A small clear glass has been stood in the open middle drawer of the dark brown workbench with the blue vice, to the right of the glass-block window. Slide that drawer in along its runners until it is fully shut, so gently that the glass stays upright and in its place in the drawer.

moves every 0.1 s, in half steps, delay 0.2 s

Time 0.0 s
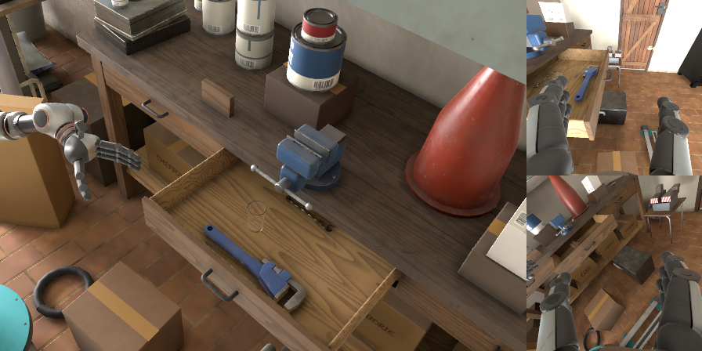C547 R385723317587537532515541410126t500425645i523574647m500574647r477574647e283766321 L421734461574523436434503425126t500576645i523426647m500426647r477426647e309758525

hold
L504502498
L512504495502500504500
L523508488505502507500
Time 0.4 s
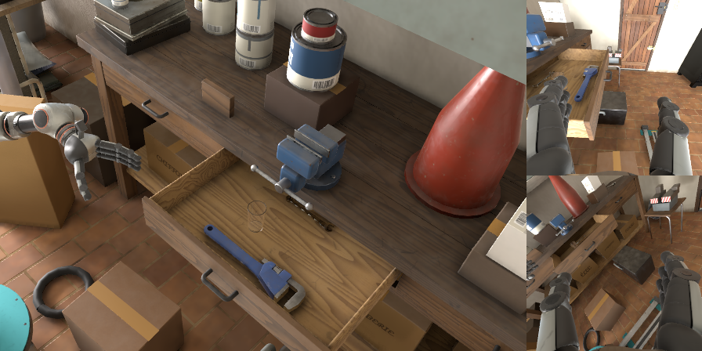C547 R385722317587537532515541410126t500425645i523574647m500574647r477574647e283766321 L421734461574523436434503425126t500576645i523426647m500426647r477426647e309758525

L535512479509504512500
L548516465513502517500
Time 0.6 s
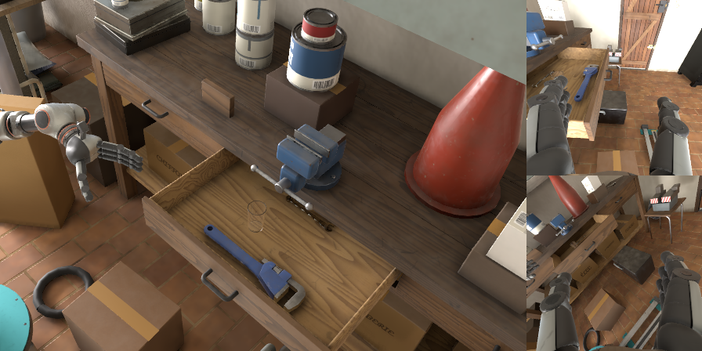C547 R384722317587537532515541410126t500425645i523574647m500574647r477574647e283766321 L423734461573525437434503425126t500576645i523426647m500426647r477426647e311758526

L555518449518500520500
L554520434521498524500
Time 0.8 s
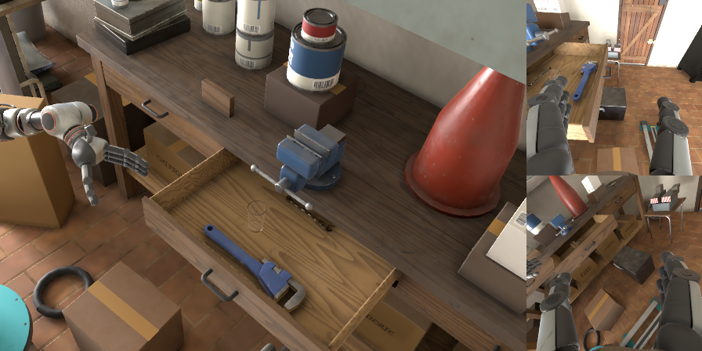C547 R384722317587537532515541410126t500425645i523574647m500574647r477574647e283766321 L427736458571531436433502426126t500576645i523426647m500426647r477426647e319758530

L550520423524494526500
L539520414527488525500
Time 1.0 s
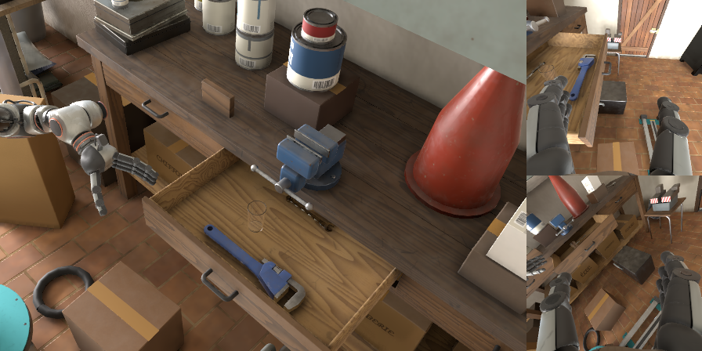C547 R384722317587537532515541410126t500425645i523574647m500574647r477574647e283766321 L433738451568540439432502426126t500576645i523426647m500426647r477426647e334757534

L526520411527484521500e690452460
L515526419528482516500e671446445
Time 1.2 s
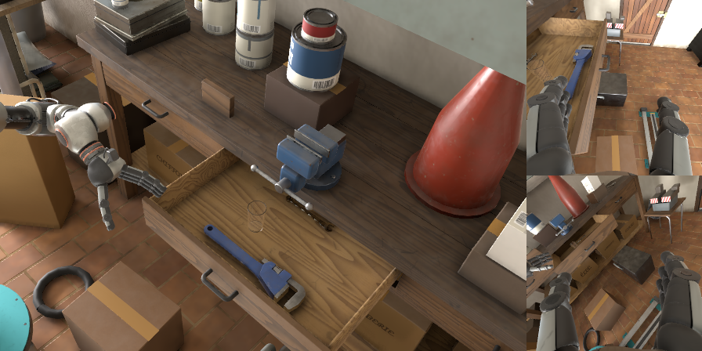C547 R385722317587537532515541410126t500425645i523574647m500574647r477574647e283766321 L439741443565552445434503425126t500576645i523426647m500426647r477426647e354754534

L509532433529480514500e647450431
L505540447531478511500e614472416
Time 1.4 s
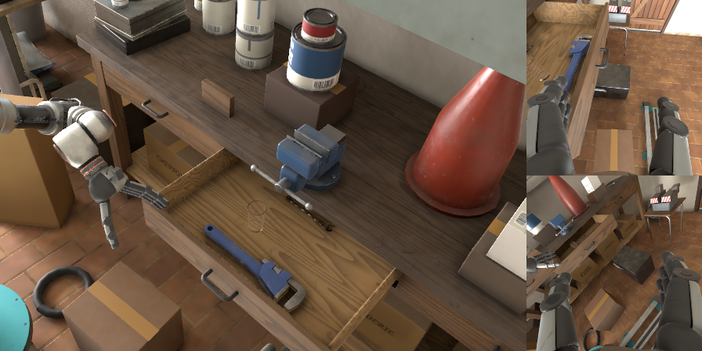C547 R385723317587537532515541410126t500425645i523574647m500574647r477574647e283766321 L441744433565562455439506421126t500576645i523426647m500426647r477426647e375749530

L503550455530480508500e582496407
L502562457531482506500e564506410
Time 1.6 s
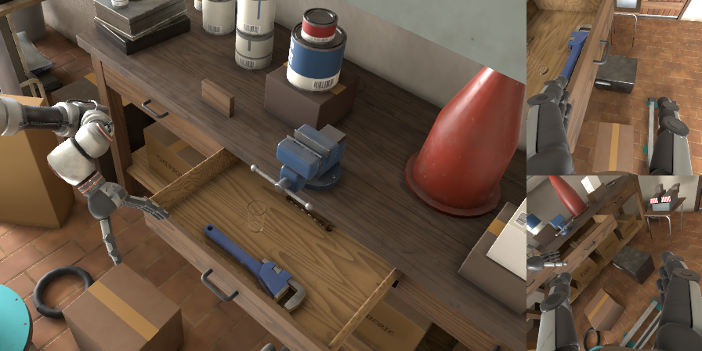C547 R385723317587537532515541410126t500425645i523574647m500574647r477574647e283766321 L442748427565569468446512417126t500576645i523426647m500426647r477426647e391743523

L503572460532484505500e550506414
L504578465531486499500e538504427
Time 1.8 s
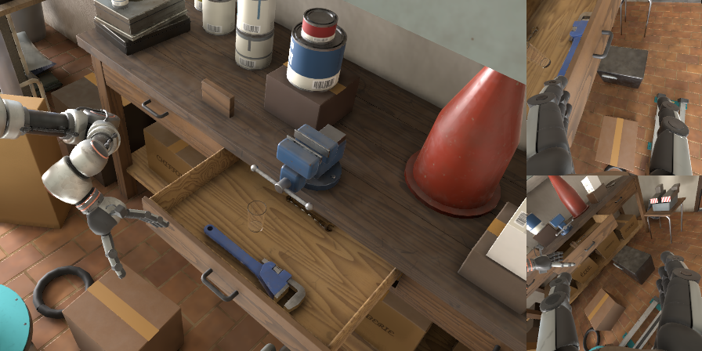C547 R385723317587537532515541410126t500425645i523574647m500574647r477574647e283766322 L443754423565573481452520415126t500576645i523426647m500426647r477426647e400743514

L504582473528488496500e526504439
L507578483522490494500e521498457
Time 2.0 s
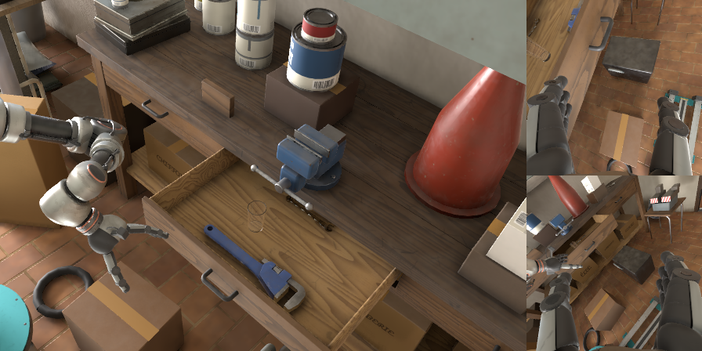C547 R385722317587537532515541410126t500425645i523574647m500574647r477574647e283766321 L444762419565575494457530415126t500576645i523426647m500426647r477426647e406743504

L508572493516492493500e529474470
L511562502511494493500e532462481
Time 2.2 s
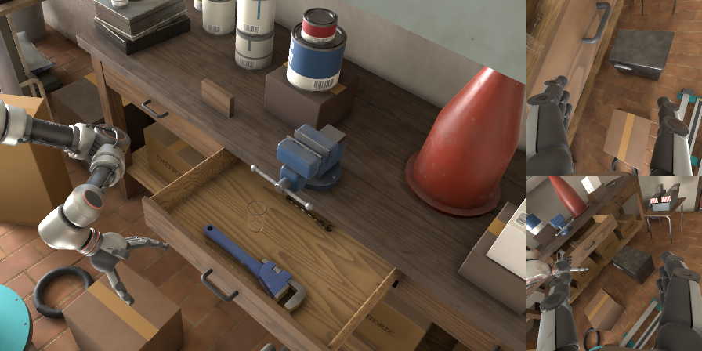C547 R385723317587537532515541410126t500425645i523574647m500574647r477574647e283766322 L445771417567574505462540417126t500576645i523426647m500426647r477426647e409744498

L514550508508496493500e528462488
L516536516505498496500e522462499
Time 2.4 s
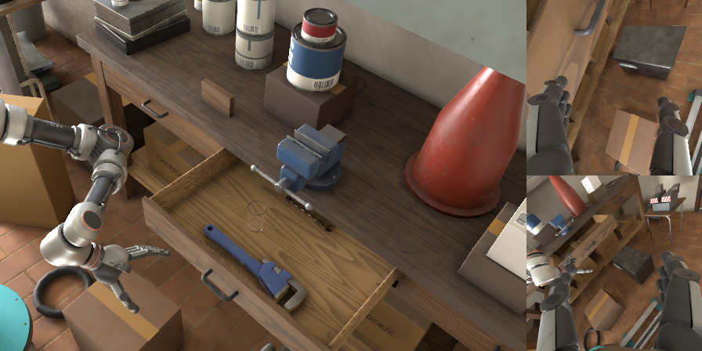C547 R385723317587537532515541410126t500425645i523574647m500574647r477574647e283766322 L446778416569571511466546418126t500576645i523426647m500426647r477426647e412742494

L517520522504498498500e515468506
L517510522e509472512
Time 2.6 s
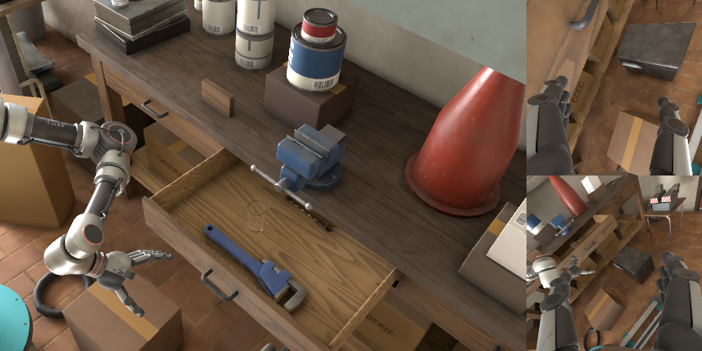C547 R385723316587537532515541410126t500425645i523574647m500574647r477574647e283766321 L448783418571569514469549419126t500576645i523426647m500426647r477426647e415738493

L515504518e506476513
L513500514e504482514
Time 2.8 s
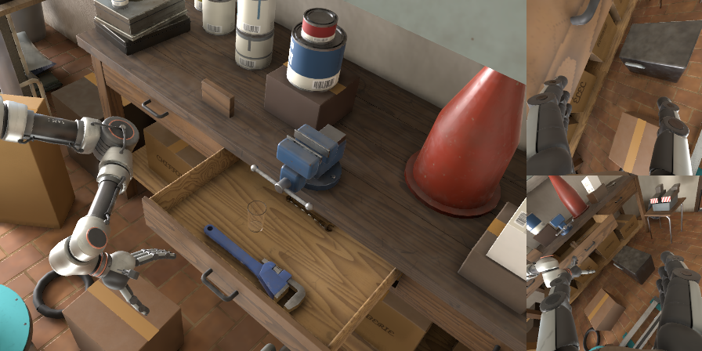C547 R385723317587537532515541410126t500425645i523574647m500574647r477574647e283766321 L450785420572568516470550419126t500576645i523426647m500426647r477426647e417734494

L510500511
L508500507
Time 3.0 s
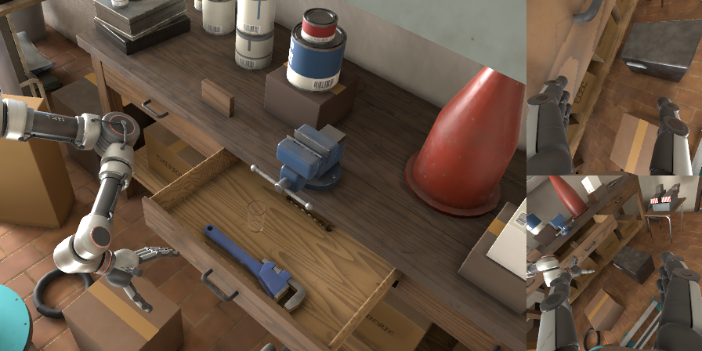C547 R384723317587537532515541410126t500425645i523574647m500574647r477574647e283766322 L451785422572568516470550419126t500576645i523426647m500426647r477426647e418731495

hold
hold
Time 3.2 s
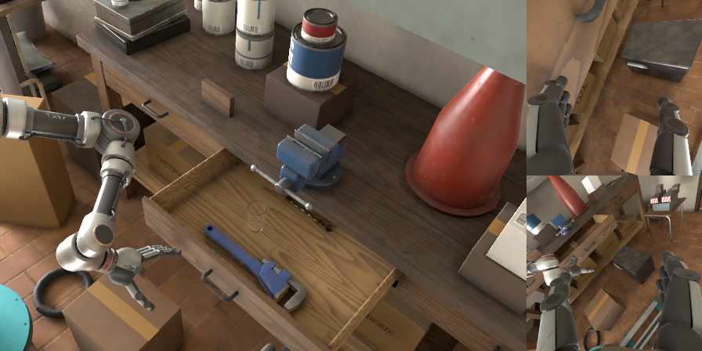C547 R385723317587537532515541410126t500425645i523574647m500574647r477574647e283766322 L452785423571568515470550419126t500576645i523426647m500426647r477426647e418730496

hold
L502500504
L505500507
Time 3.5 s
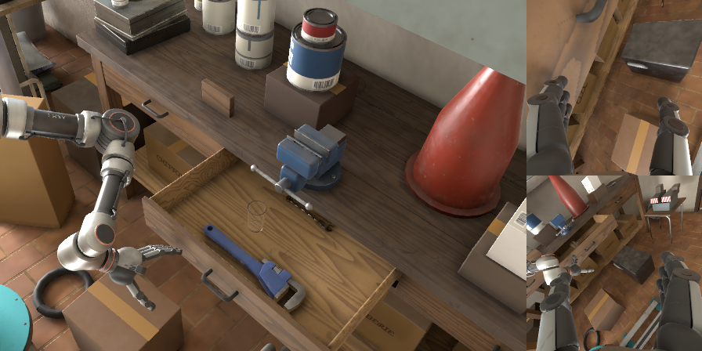C547 R385723317587537532515541410126t500425645i523574647m500574647r477574647e283766322 L453785423571568515470550419126t500576645i523426647m500426647r477426647e418730497

L510500511
L514500513
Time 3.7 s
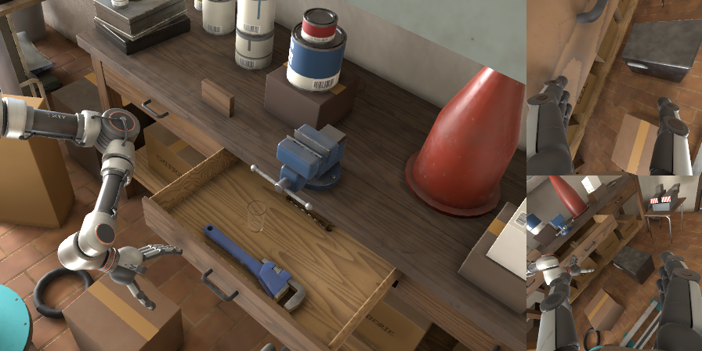C547 R385723317587537532515541410126t500425645i523574647m500574647r477574647e283766322 L453785424571568515469550419126t500576645i523426647m500426647r477426647e418730497

L516500516501498498500
L517500519
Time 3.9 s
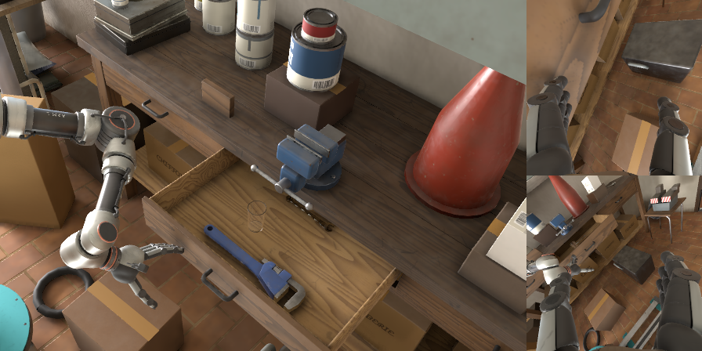C547 R384723317587537532515541410126t500425645i523574647m500574647r477574647e283766322 L454785425571568515469550419126t500576645i523426647m500426647r477426647e418729498

L528502528499500497500
L541506538499500497500i500496499m500496499r500496499
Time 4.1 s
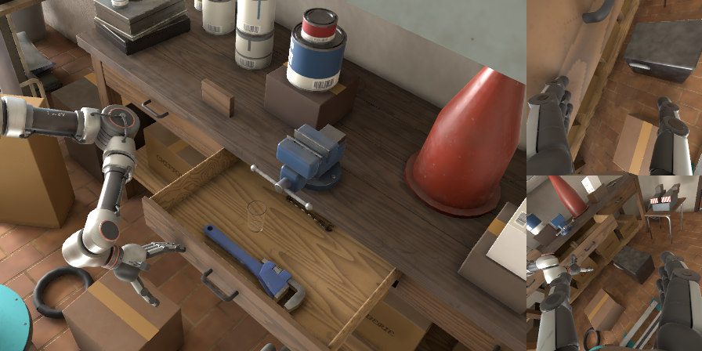C547 R384722316587537532515541410126t500425645i523574647m500574647r477574647e283766322 L455785426572568516470551419126t500576645i523428647m500428647r477428647e418728499

L549506547499498497500i500495498
L552506554i500495498m500495498r500495498
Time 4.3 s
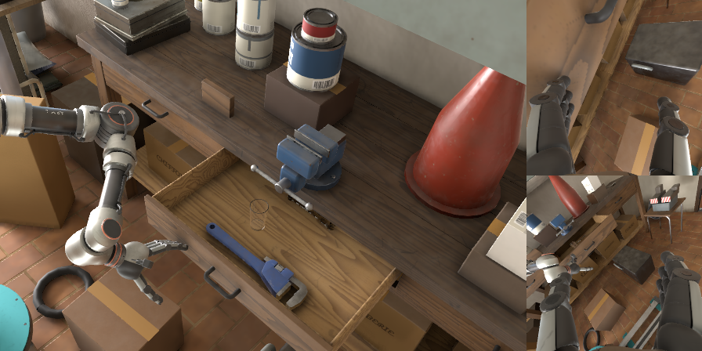C547 R384723316587537532515541410126t500425645i523574647m500574647r477574647e283766322 L457785429573567517472551419126t500576645i523429648m500429648r477429648e418727500

L556506558499500497500i500495498m500495498r500495498
L560506563500498496500i500495498
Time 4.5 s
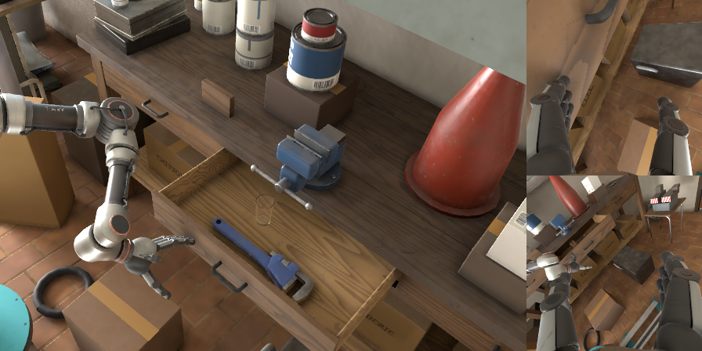C547 R384723316587537532515541410126t500425645i523574647m500574647r477574647e283766322 L462785433573565518473552419126t500576645i523429648m500429648r477428648e417725503

L564504565i500494498m500494498r500495498
L564504565499498497500m500494497
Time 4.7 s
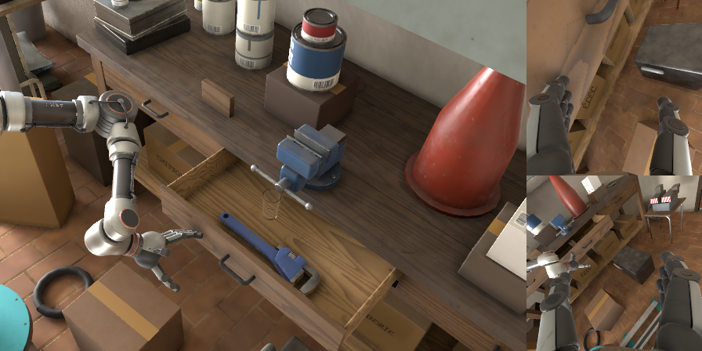C547 R384723316587537532515541410126t500425645i523574647m500574647r477574647e283766322 L467785439574564519475553419126t500576645i523428647m500428648r477428647e416723507

L562504564500498496500i500494497m500494497r500495497
L562504564500498496500r500495498
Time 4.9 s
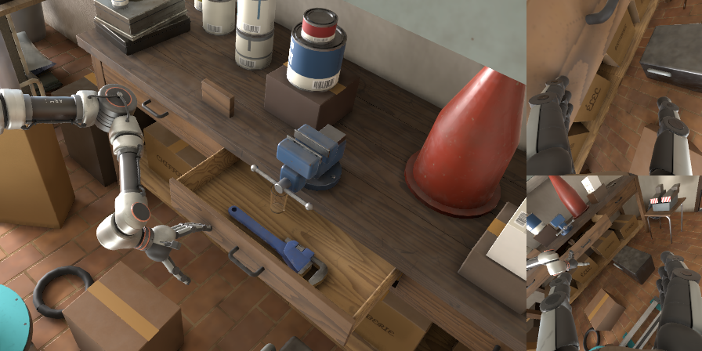C547 R384723316587537532515541410126t500425645i523574647m500574647r477574647e283766322 L473786445575563520476554419126t500576645i523427647m500428647r477427647e416720510

L561502566499498497500i500494497r500495498
L561502566499498497500
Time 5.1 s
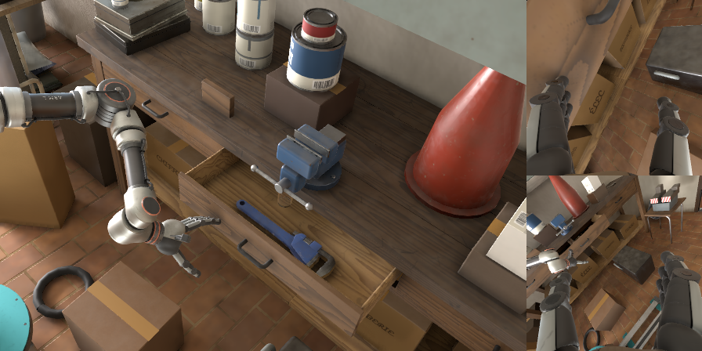C547 R384723316587537532515541410126t500425645i523574647m500574647r477574647e283766322 L479786451576561521478555419126t500576645i523427647m500427647r477427647e415718513

L561502566500498496500i500494498m500494498r500495498
L561504566499498495500
